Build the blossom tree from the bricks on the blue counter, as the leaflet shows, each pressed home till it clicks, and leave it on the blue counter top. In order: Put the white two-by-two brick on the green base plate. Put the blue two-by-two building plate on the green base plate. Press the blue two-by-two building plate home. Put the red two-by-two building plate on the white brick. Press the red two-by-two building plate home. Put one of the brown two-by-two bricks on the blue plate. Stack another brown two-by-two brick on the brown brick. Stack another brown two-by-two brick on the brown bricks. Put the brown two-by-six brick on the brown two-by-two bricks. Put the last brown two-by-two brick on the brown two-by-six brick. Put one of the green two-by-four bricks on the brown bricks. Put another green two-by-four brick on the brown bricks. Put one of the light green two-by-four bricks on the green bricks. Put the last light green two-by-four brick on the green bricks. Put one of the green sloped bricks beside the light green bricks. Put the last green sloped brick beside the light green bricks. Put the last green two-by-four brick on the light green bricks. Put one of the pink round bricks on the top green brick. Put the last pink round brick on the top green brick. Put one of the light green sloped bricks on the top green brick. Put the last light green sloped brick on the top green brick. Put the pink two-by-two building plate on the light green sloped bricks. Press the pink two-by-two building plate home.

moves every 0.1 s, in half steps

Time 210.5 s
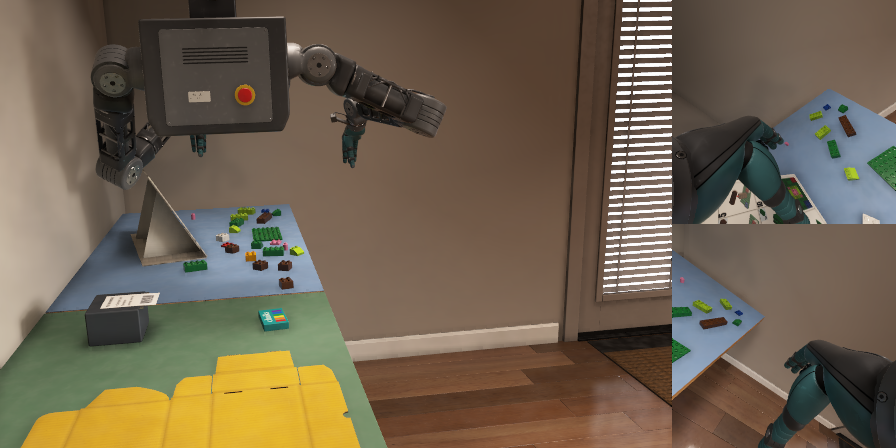C514 R507583796500600499484501599096t515488623i521606624m504606625r487607622e558537695 L384569789500600500516500401096t515512623i521394624m504394625r487393622e346567700

hold
Lm500502500
Li498500500m500519499r500511501
Li496500500m500544485r500542494
Li495500500m502554462r502563467
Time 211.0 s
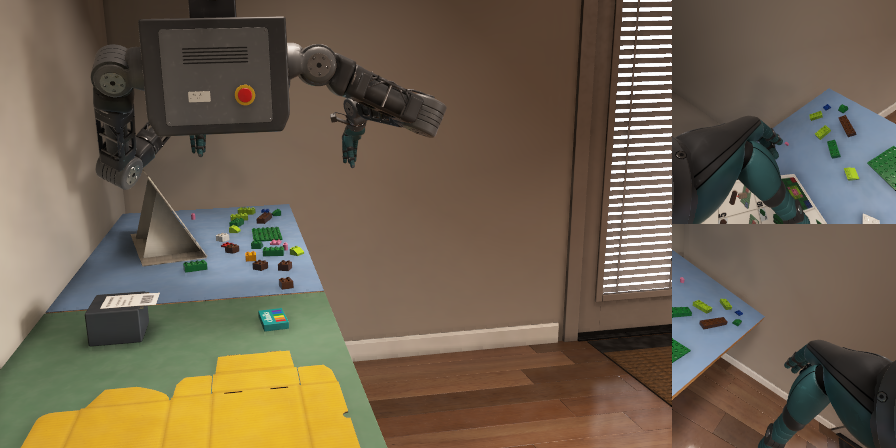C514 R507583796500600499484501599096t515488623i521606624m504606625r487607622e558537695 L384569789500600500516500401091t515512623i519394624m504417622r487411622e346567700

Lm502540457r503550448
Li498500500m502517470r502522457
Lr501502478
Lm500501494r500500492
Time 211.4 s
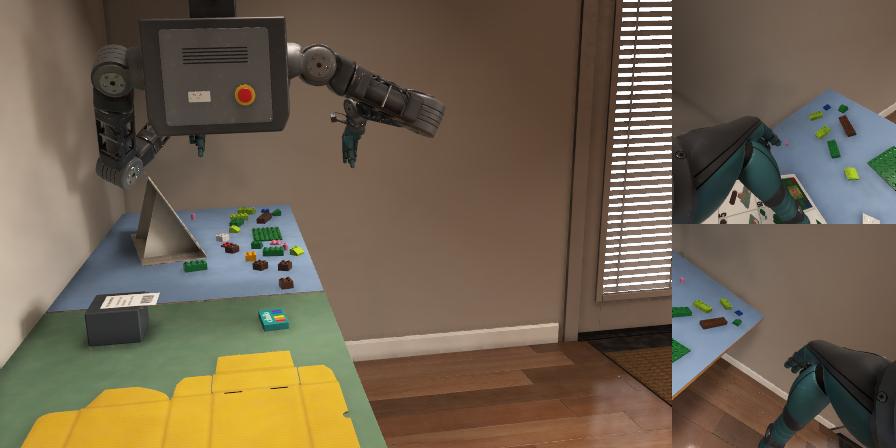C514 R507583796500600499484501599096t515488623i521606624m504606625r487607622e558537695 L384569789500600500516500401072t515512623i515395624m506457578r490460569e346567700

Lt500499500i500501500m500500495r500499496
L487492498500496500500t500488501i500511501r500500498e486492504
L466478497500488500500t500485501i500513501e476488507
L428484497500474500500t500485501i500515501e466492495
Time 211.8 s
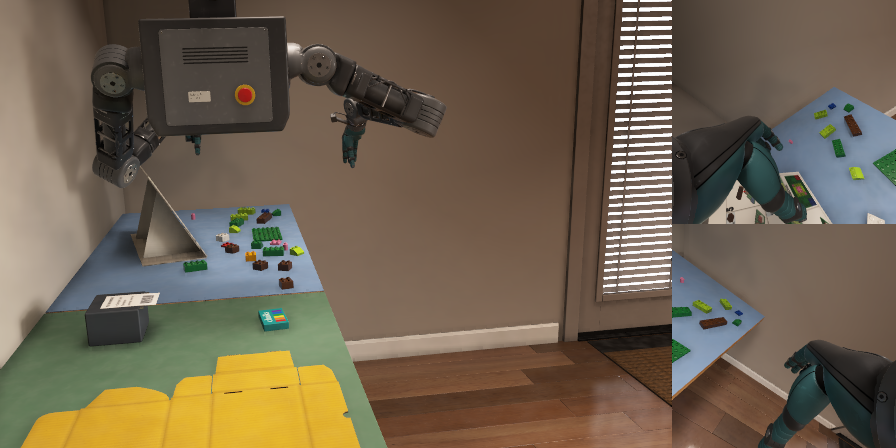C514 R507583796500600499484501599096t515488623i521606624m504606625r487607622e558537695 L380566788500600500521500402053t515499624i515407625m506457574r490460566e343566700

L392508495500462500500t500487500i500514500
L378540492500456500500t500495500i500503500
L391564494501458502500t500487500i500511500m500500499r500500499
L427570495501466502500t500495500i500505500m500500501r500500501
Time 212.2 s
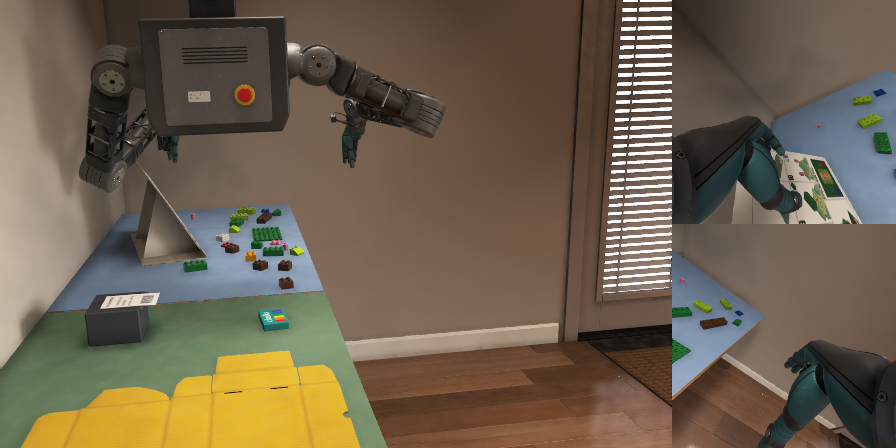C514 R507583796500600499484501599096t515488623i521606624m504606625r487607622e558537695 L358575787500600500548500412034t515487625i515419626m506457574r490460565e337568693

L463562497500476500500m500500501
L488540500500488500500t500494499i500508499m500499500r500499500
L498518501t501481497i502520497m500500497r500500497
Lt500496500i500504500m500500499r500500499
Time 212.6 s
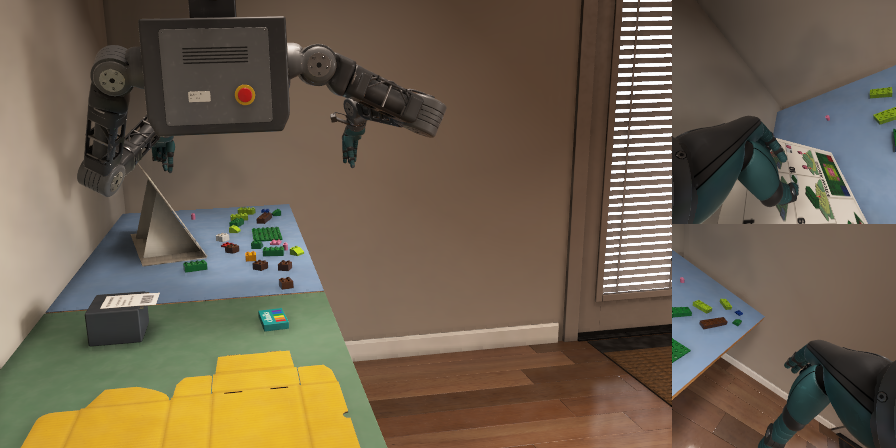C514 R507583796500600499484501599096t515488623i521606624m504606625r487607622e558537695 L355582787500600500555500416014t516474623i517434624m506456573r490460565e337570689

Lt500507501i499491501m500500501r500500501
hold
Lr500500501
hold
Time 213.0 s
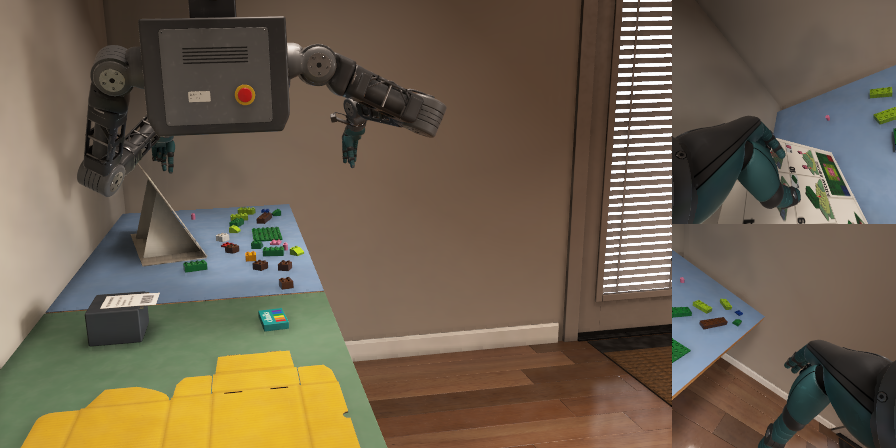C514 R507583796500600499484501599096t515488623i521606624m504606625r487607622e558537695 L355582787500600500555500416031t515485625i515422625m506456574r490459566e337570689

B496500494
B487500483
B476500468
B466499455
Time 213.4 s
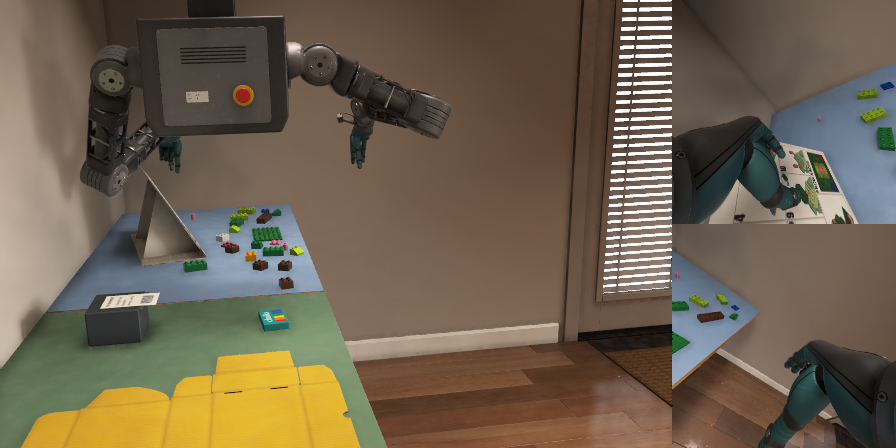C514 R516582786500600499489501599096t515488623i521606624m504606625r487607622e561537685 L364582785500600500550500413032t515485625i515421625m506456574r490460566e339570688

B457498443
B449496433
B443494425
B439490420
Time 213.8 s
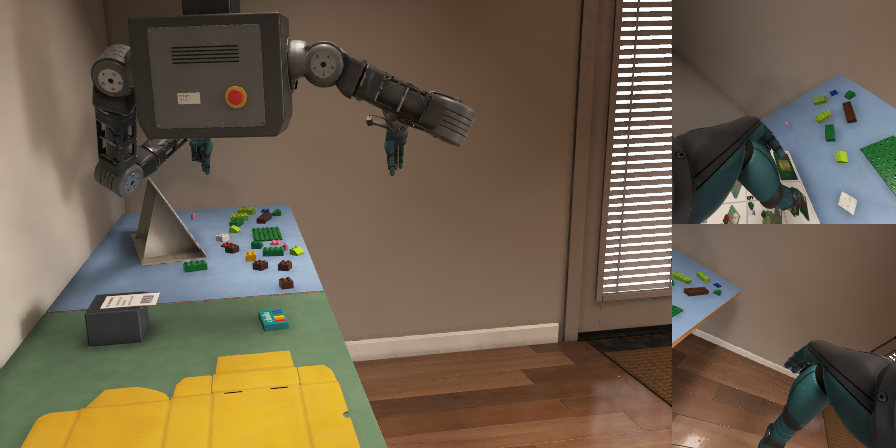C514 R544582746499600499508501600096t515488623i521606624m504606625r487607622e568537642 L394582774500600500532500405032t515485625i515421625m506456574r490460566e350570685

B438486419
B440483419
B444481422
B450479428
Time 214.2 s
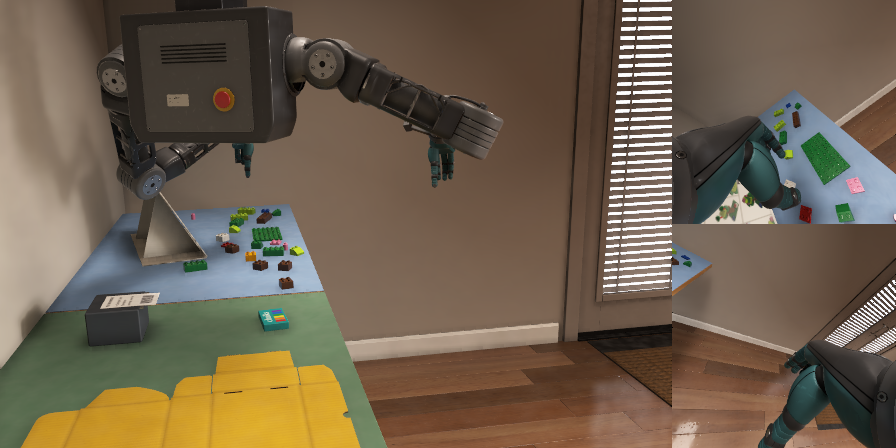C514 R571583693499600500530501595096t515488623i521606624m504606625r487607622e570537586 L431582754499600500510500401032t515485625i515421625m506456574r490460566e368570677

B457479436
B465481446
B474484458
B483489472
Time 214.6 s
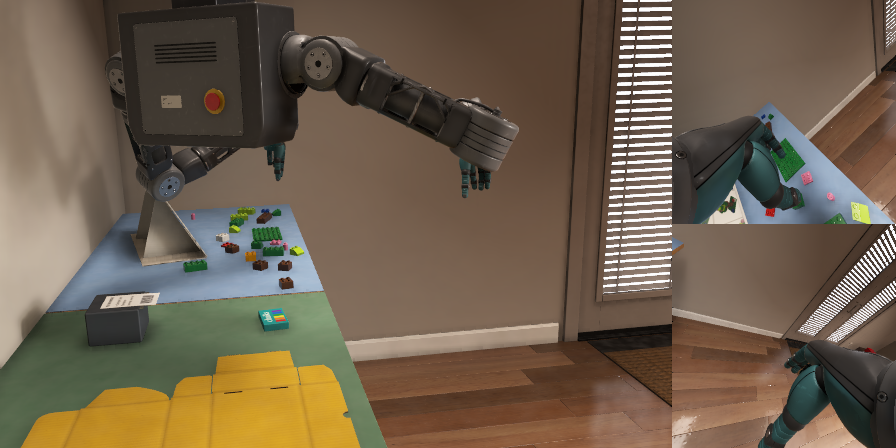C514 R585583658499600500544501590096t515488623i521606624m504606625r487607622e568537548 L455582738500600500496500400032t515485625i515421625m506456574r490460566e383570670

B492495487
hold
hold
hold
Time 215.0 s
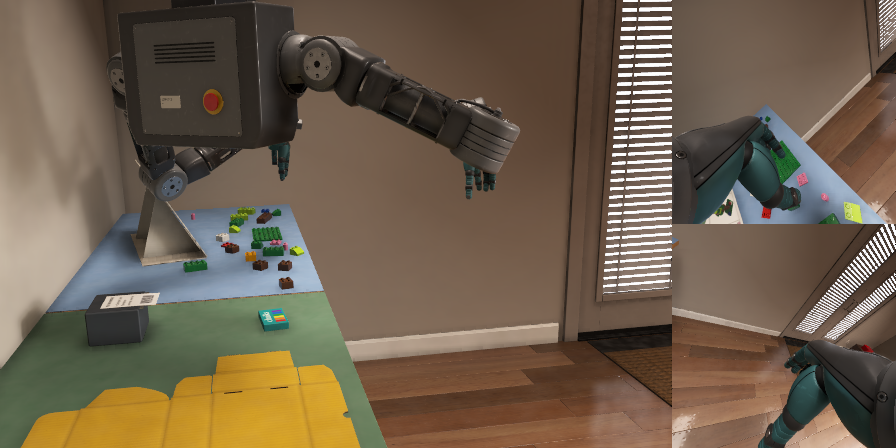C514 R586582656499600500545501589096t515488623i521606624m504606625r487607622e568537543 L457582738500600500495500400032t515485625i515421625m506456574r490460566e385570669

hold
hold
hold
L481492511500494500500
L458490528500486500500
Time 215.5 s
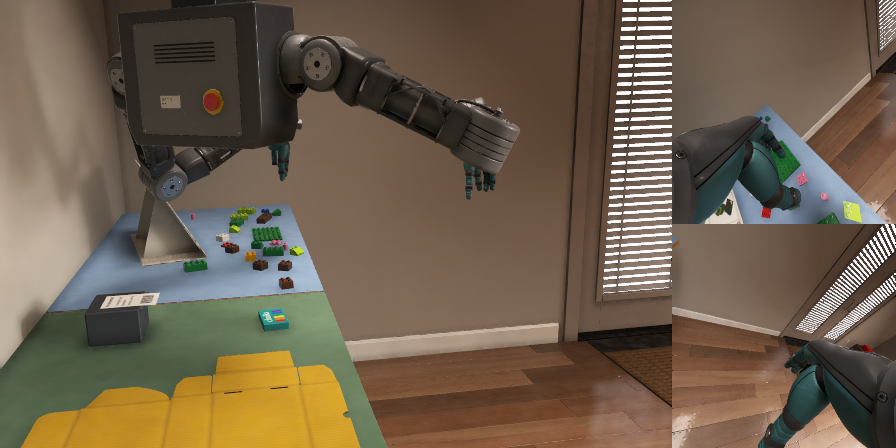C514 R586583655499600499545501589096t515488623i521606624m504606625r487607622e568537543 L456582738500600500496500400032t515485625i515421625m506456574r490460566e384570669

L427502549500474500500
L405524563500464500500
L391540571500458500500
L390546574503454501500
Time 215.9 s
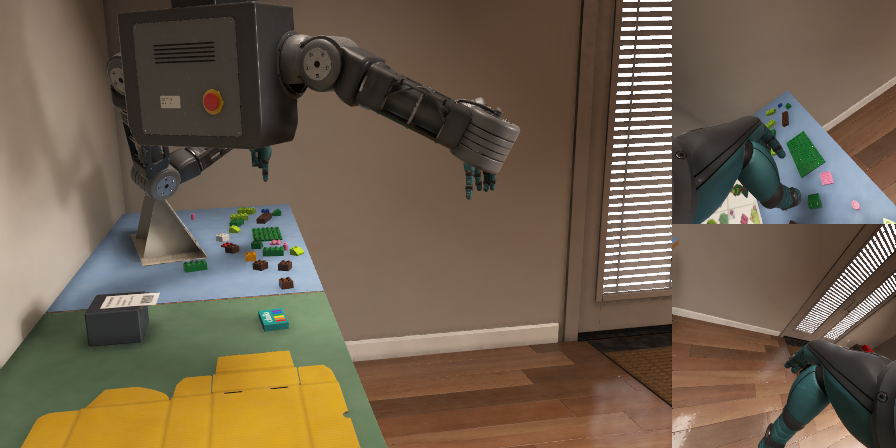C514 R586583655499600499545501589096t515488623i521606624m504606625r487607622e568537543 L439585749500600500518500402032t515485625i515421625m506456574r490460566e379570669

L392552573503452501500e478494502
L394558569501450502500e485494507
L396566568501450502500e495492510
L402576566503450501500
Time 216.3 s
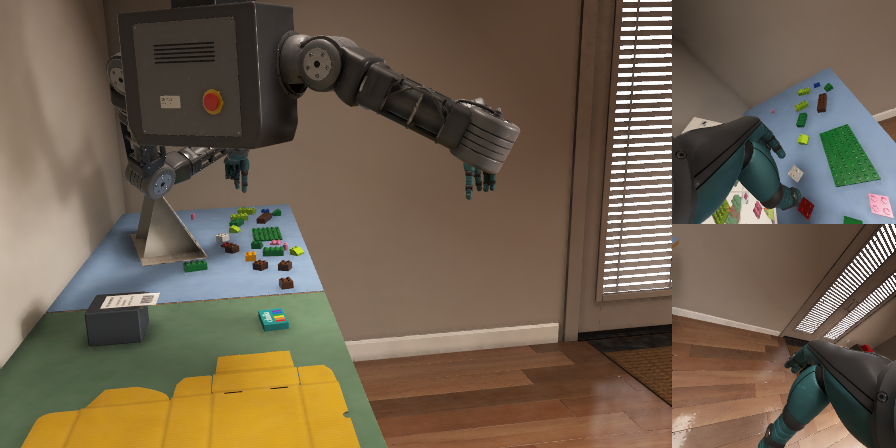C514 R586583655499600499545501589096t515488623i521606624m504606625r487607622e568537543 L417596763499600500550500414032t515485625i515421625m506456574r490460566e376569670

L414590559503452501500
L425602550501456502500
L447606537501462502500
L467602522502468499500
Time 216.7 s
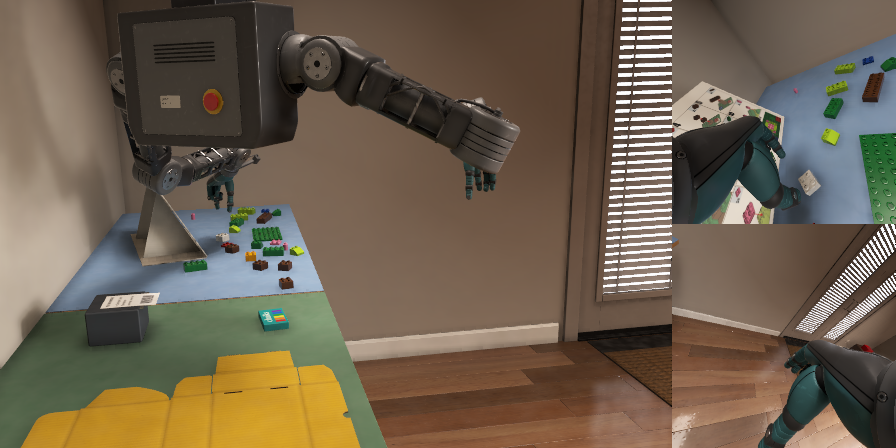C514 R586583655499600499545501589096t515488623i521606624m504606625r487607622e568537543 L401616773499600500574501433032t515485625i515421625m506456574r490460566e381567674

L487582510502480499500
L498556504
L501528502501498502500
hold
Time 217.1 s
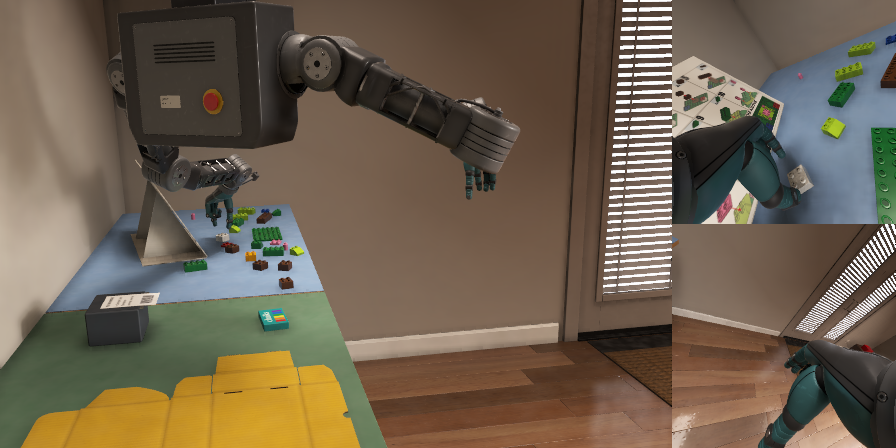C514 R586583655499600499545501589096t515488623i521606624m504606625r487607622e568537543 L399628775499600500580501440032t515485625i515421625m506456574r490460566e386566675

hold
hold
hold
L500510500
L500520500
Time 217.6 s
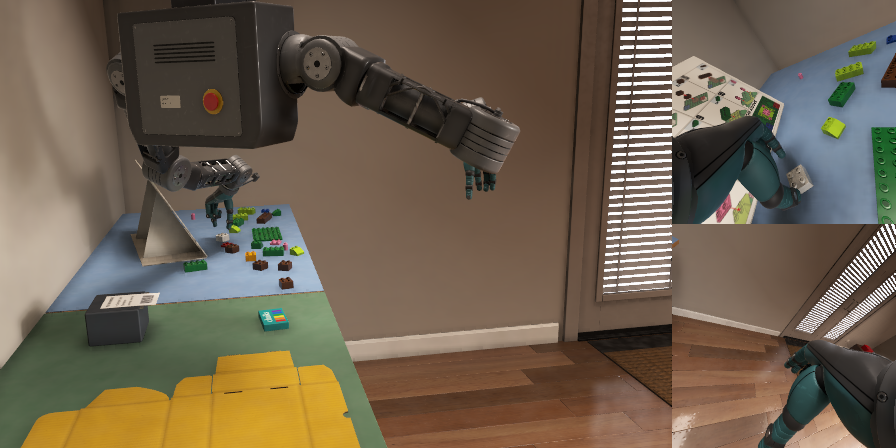C514 R586583655499600499545501589096t515488623i521606624m504606625r487607622e568537543 L399629775499600500580501440032t515485625i515421625m506456574r490460566e386566676

L500530500500498500500
L501532502t500494500i500505500
L501528502
L501522502t500494500i500505500
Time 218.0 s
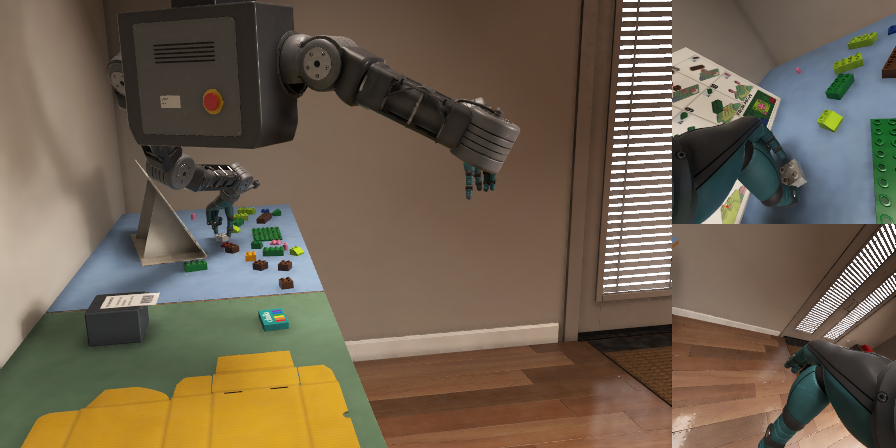C514 R586583655499600499545501589096t515488623i521606624m504606625r487607622e568537543 L399635775499600500581501441026t515481625i515425625m506456574r490460566e388565677

L500514500t500495500i500505500
L500510500t500496500i500505500
Lt500496500i500505500
Lt500495500i500505500
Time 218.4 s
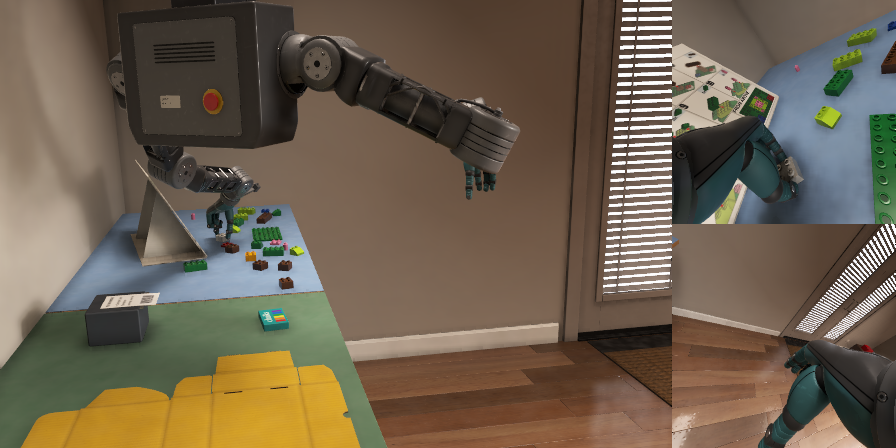C514 R586583655499600499545501589096t515488623i521606624m504606625r487607622e568537543 L399637775499600500581501441018t516476625i515430626m506456574r490460566e389564677

Lt500495500i500505500
Lt500498499i500503499
Lt500493498i501508498m500500498r500500498
Lt501487496i502513496m500500497r500500497
Lt501485496i502514496m500500497r500500497
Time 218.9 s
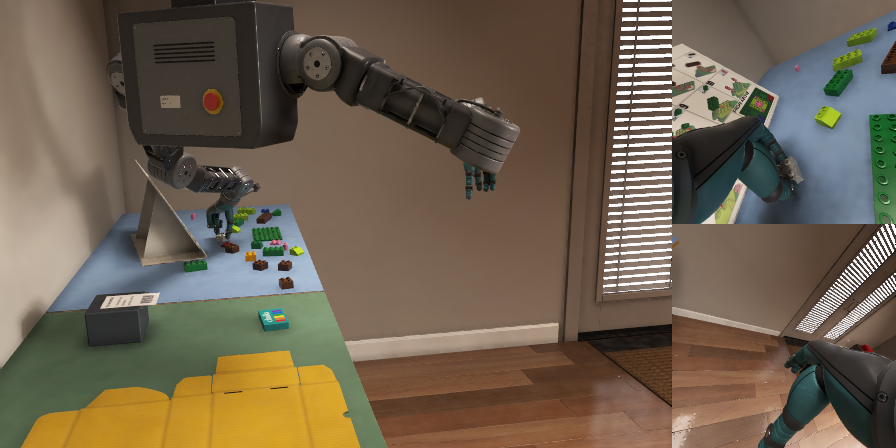C514 R586583655499600499545501589096t515488623i521606624m504606625r487607622e568537543 L399637775499600500581501441015t515474624i516432625m506456572r490460564e389564677

Lm500500497r500500497
Lm500500497r500500497
L500486500500502500500m500500497r500500497
L502460499500506500500m500500497r500500497
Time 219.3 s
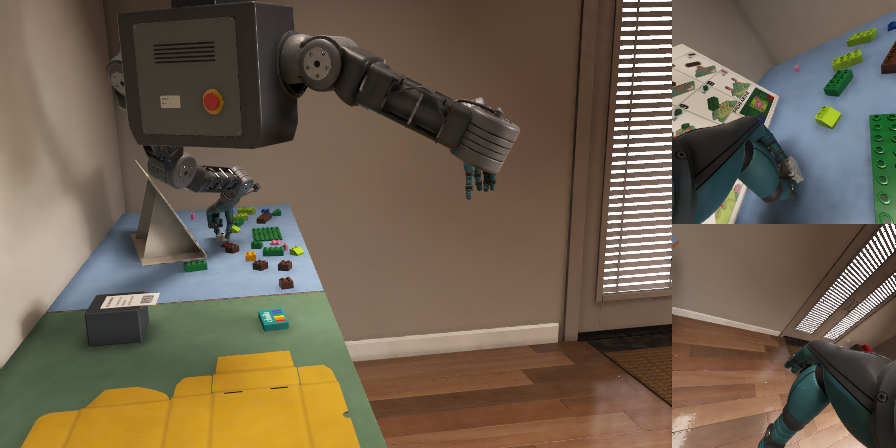C514 R586583655499600499545501589096t515488623i521606624m504606625r487607622e568537543 L400637775499600500581501441015t516474624i516433625m506456569r490459561e389565677

L520438497500522500500
L554426493500546500500m500500497r500499497e459518476
L589436485500566500500e463516478
L608458481499574498500m500500497
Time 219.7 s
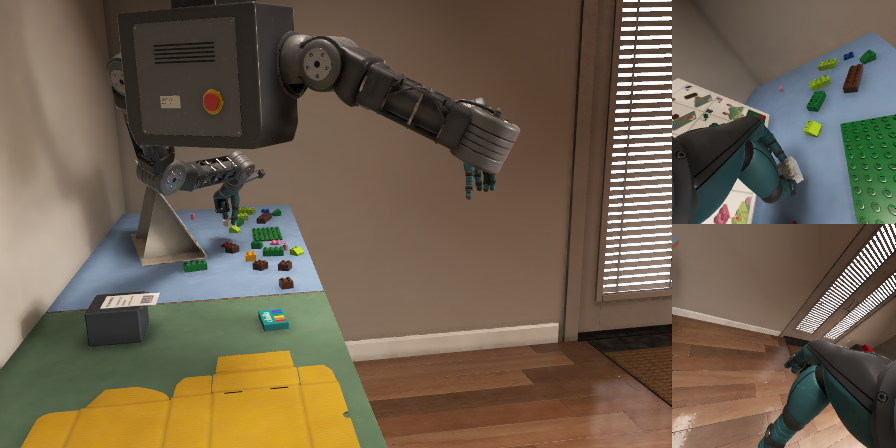C514 R586583655499600499545501589096t515488623i521606624m504606625r487607622e568537543 L409623774499600501561502421015t516474624i516433625m506456565r490459557e382568672

L611486482499572498500m500499498r500499499
L604512486499566498500
L578530490499550498500
L542540496499528498500
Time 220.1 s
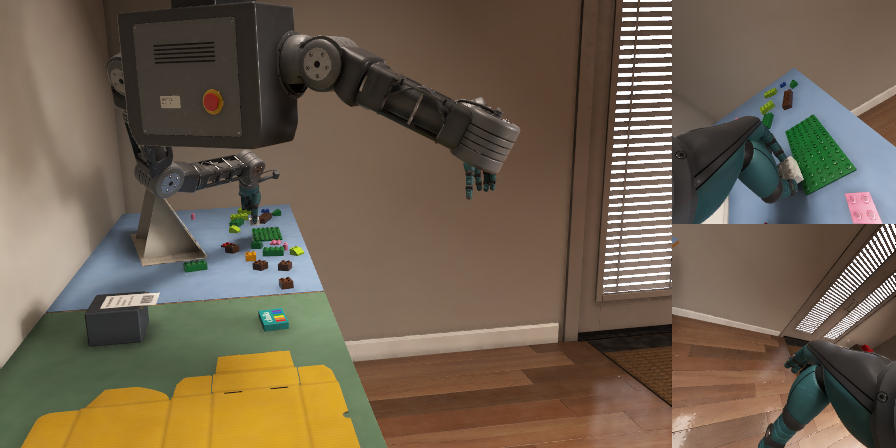C514 R586583655499600499545501589096t515488623i521606624m504606625r487607622e568537543 L429624771499600501521501402015t516474624i516433625m506455563r490458556e382569671

L513534499
L503518501502504499500
L501504502502502499500
hold
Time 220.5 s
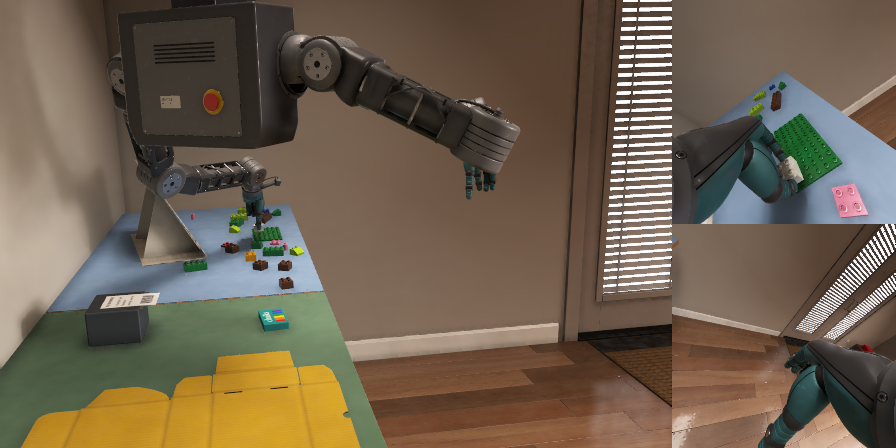C514 R586583655499600499545501589096t515488623i521606624m504606625r487607622e568537543 L431628770500600501516501401015t516474624i516433625m506455563r490458556e383569671

hold
hold
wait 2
L498510501500496500500
L497518502502494499500
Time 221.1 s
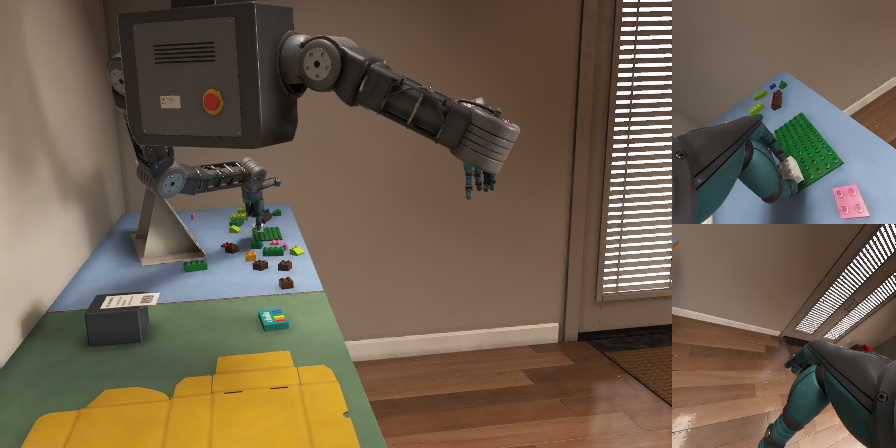C514 R586583655499600499545501589096t515488623i521606624m504606625r487607622e568537543 L430630771500600501518501402015t516474624i516433625m506455563r490458556e383569671

L498526501
L498526501
L498520501
L498512504
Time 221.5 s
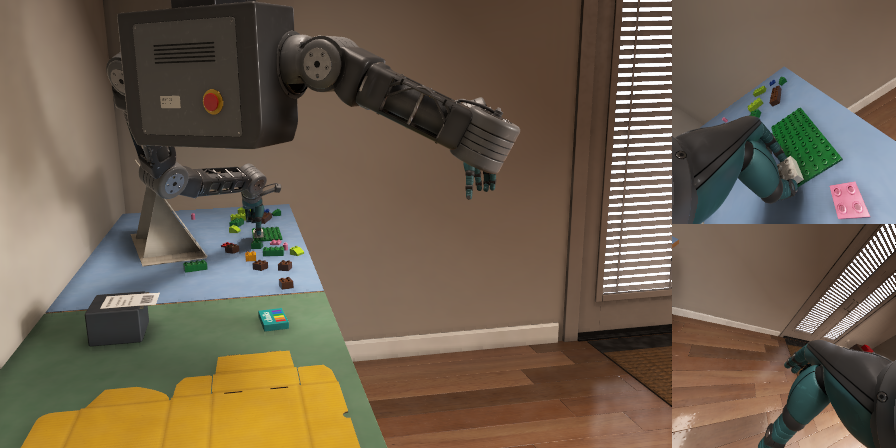C514 R586583655499600499545501589096t515488623i521606624m504606625r487607622e568537543 L430634771501600502519502402015t516474624i516433625m506455563r490458556e385569671

L497510502
L497510502
hold
hold
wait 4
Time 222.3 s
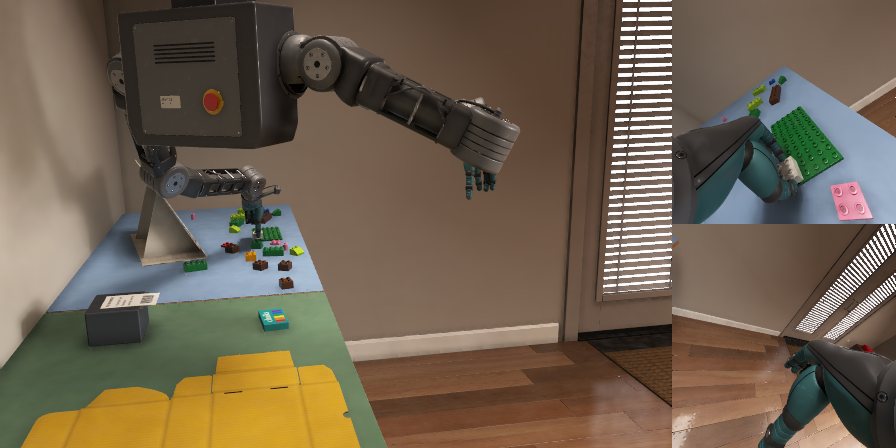C514 R586583655499600499545501589096t515488623i521606624m504606625r487607622e568537543 L430635771501600502519502402015t515474624i516433625m506455563r490458556e385569671

hold
L498508497t503476493i503523493
L497514495t505464485i506534485m500500501
L498520492t505462484i506535484r500499500
L497524490498500501500i507535484m500500499
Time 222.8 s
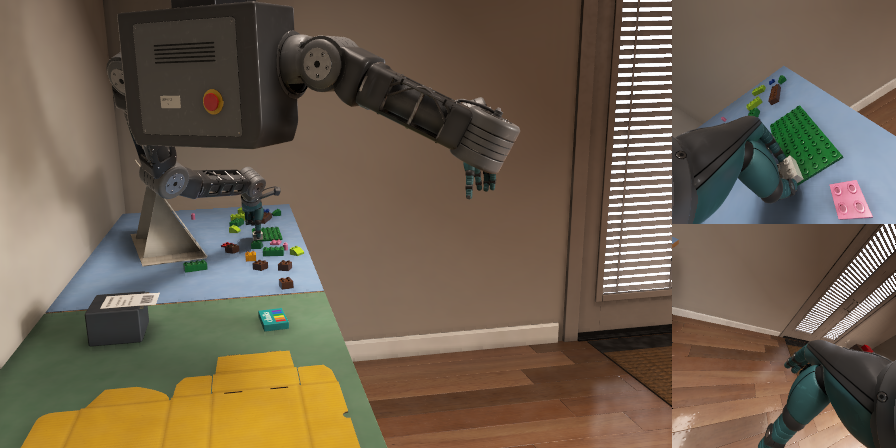C514 R586583656499600499545501589096t515488623i521606624m504606625r487607622e568537543 L430636771501600502519502402014t516473624i515433625m506455564r490457556e385569671

L495524489m500500499
L494528487
Li507536483
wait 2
L495520489t501480494i503519494
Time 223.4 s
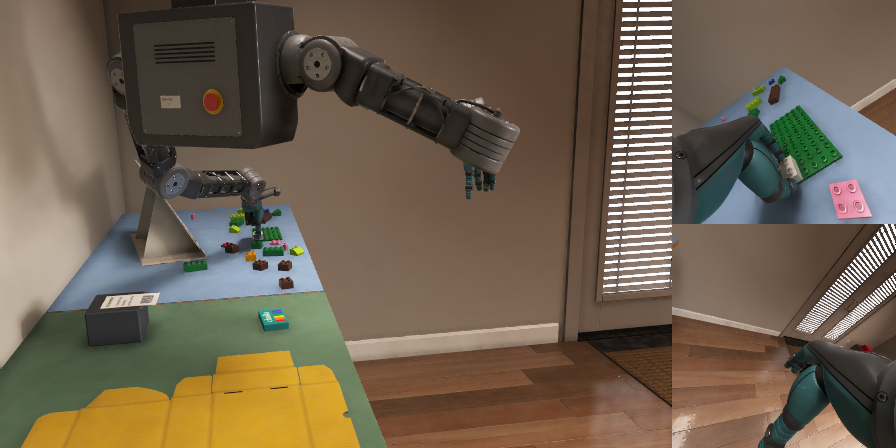C514 R586583656499600500545501589096t515488623i521606624m504606625r487607622e568537543 L430636771501600503518502402014t516473624i515433625m506455563r490457556e385569670

L498512492t499500500i499500500
L498506497t500502500i500498500
L498502501t500504500i500497500
L501496502t500510500i500492500m500501503r500501502
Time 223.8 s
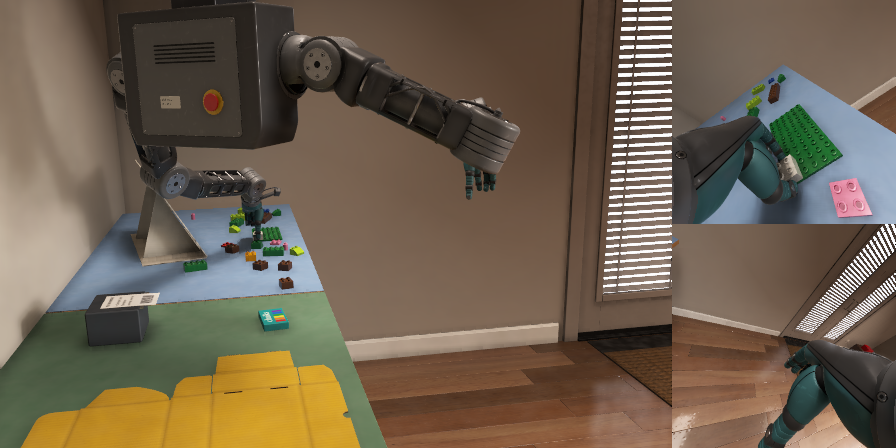C514 R586583655499600499545501589096t515488623i521606624m504606625r487607622e568537543 L429637771500600501519501402019t516476624i515430625m506455563r490457556e385569671

L501492502t500510500i500491500m500501507r500502506
L501474502t499506500i500495500m500502507r500503507
L501456502t500501500i501500500m500500506r500502506
L500446500i500501500m500500505r500501504e482496504
